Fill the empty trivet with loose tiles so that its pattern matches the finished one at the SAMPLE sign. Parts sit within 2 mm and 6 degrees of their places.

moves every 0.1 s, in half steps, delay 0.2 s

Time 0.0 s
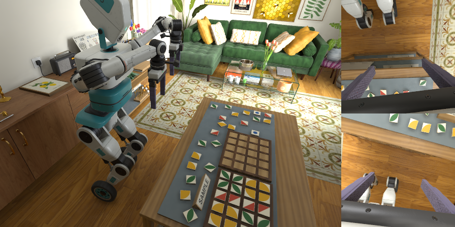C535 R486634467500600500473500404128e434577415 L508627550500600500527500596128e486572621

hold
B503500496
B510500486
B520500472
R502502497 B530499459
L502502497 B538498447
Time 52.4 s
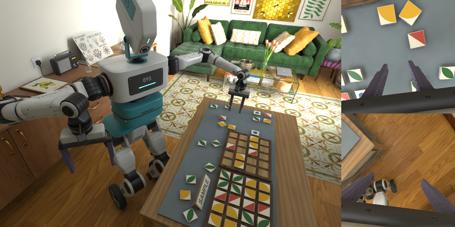C535 R432649373500600500404500472128e363602393 L612694547500600500409500541055e554615591

L490512591
L496506557
L498504529500500500500
L500502509
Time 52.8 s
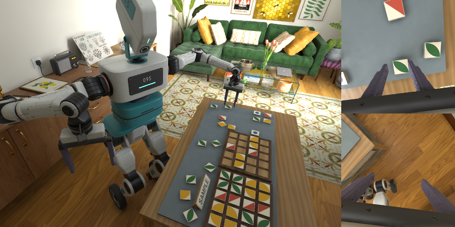C535 R432649373500600500404500472128e363602393 L610696563500600500409500542055e544617598

hold
hold
L500512500
L501524498
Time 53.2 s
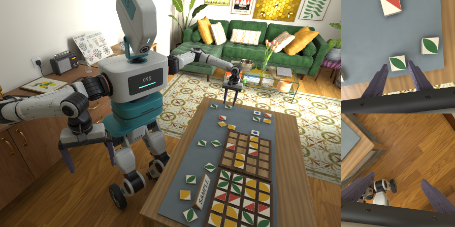C535 R432649373500600500404500472128e363602393 L610696564500600500409500542055e543617598

L501528498e507506495
L498524499500500500486e504506497
L501514498e504504497
L500506500
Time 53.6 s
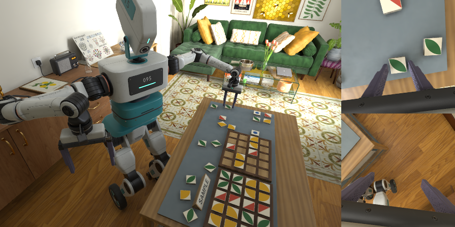C535 R432649373500600500404500472128e363602393 L610701564500600500409500542055e544617598

hold
hold
hold
L497502501500500500496
hold
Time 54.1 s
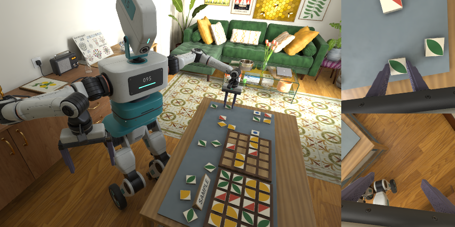C535 R432649373500600500404500472128e363602393 L610702564500600500409501542044e544617598

hold
L500502500
L500500500
L500492500
L500480500
L501464498
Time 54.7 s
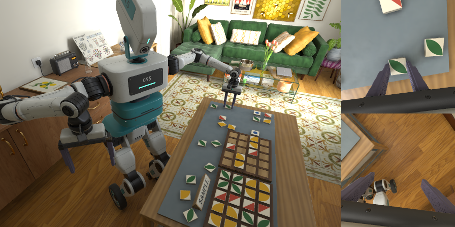C535 R432649373500600500404500472128e363602393 L610702564500600500409500542044e544617598

L501452494502496501500
L501456473502484501500
L502468444500472500500
L503482412500456500500
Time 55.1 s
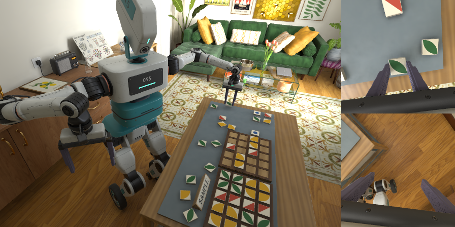C535 R432649373500600500404500472128e363602393 L610693562500600500407500537044e544617598

L504494390499442502500
L504498378499434502500
L503500376498432499500
L503500376498432499500
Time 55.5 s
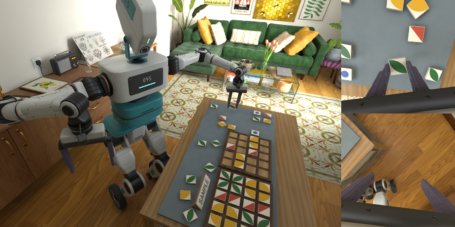C535 R432649373500600500404500472128e363602393 L611690536499600501400499491044e555614589

L503500376498432499500
L505500377498432499500
Re500502500 L505500377498432499500e553480410
L505500377498434499500
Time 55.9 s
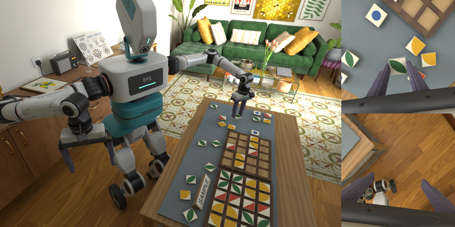C535 R432649373500600500404500472128e363602393 L611691509499600500418500443044e569611573

L506500379498434499500
L501508391500440500500
L502512407500450500500
L501512441498468499500
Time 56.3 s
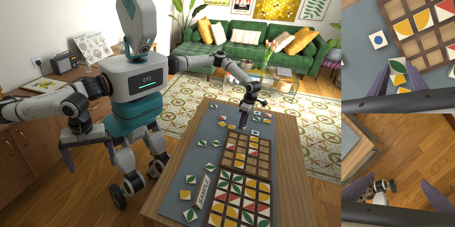C535 R432649373500600500404500472128e363602393 L612692484499600501452500412044e577608551

L500510470498484499500
L501506489498492499500
L502504497
hold
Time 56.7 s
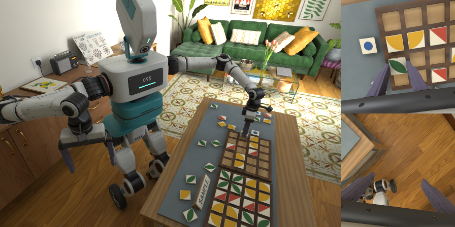C535 R432649373500600500404500472128e363602393 L612694478500600500463500407044e579609543

hold
hold
L499506502
L499516502
L499520502
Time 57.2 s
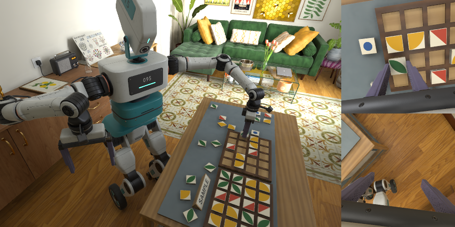C535 R432649373500600500404500472128e363602393 L613694478500600500463500407044e579609543

L500518500
L500514500
L500510500
hold
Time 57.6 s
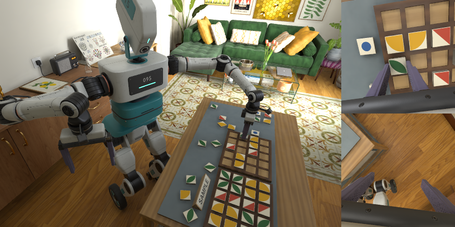C535 R432649373500600500404500472128e363602393 L612699478500600500463500407044e579610542

hold
hold
L500500500500500500510
L500500500500500500503
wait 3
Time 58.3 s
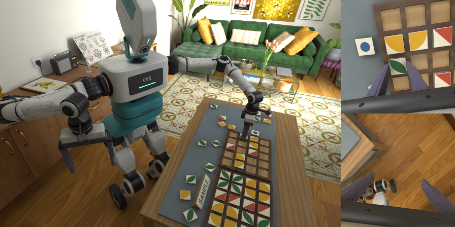C535 R432649373500600500404500472128e363602393 L612699478500600500463500407044e579611542

hold
hold
L500492500
L500482500
L499472502
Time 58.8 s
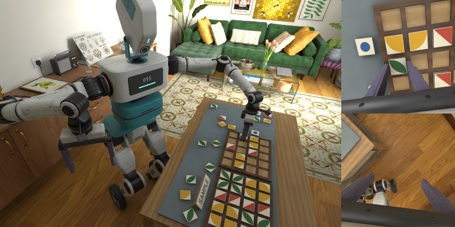C535 R432649373500600500404500472128e363602393 L612698478500600500463500407047e579610542

L497470505500500500508e499482506
L491478529500502500500
L481488558
L472496592502504501500
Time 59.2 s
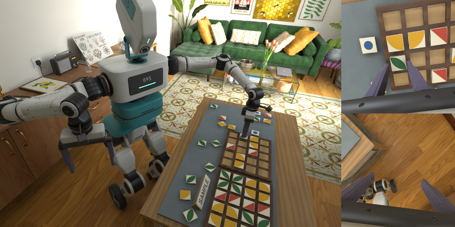C535 R432649372500600500404500472128e363603393 L611693480500600499462500407047e578607546

L463498615502506501500
L459500626500506500500
L458500628500504500500
L458502628502504501500
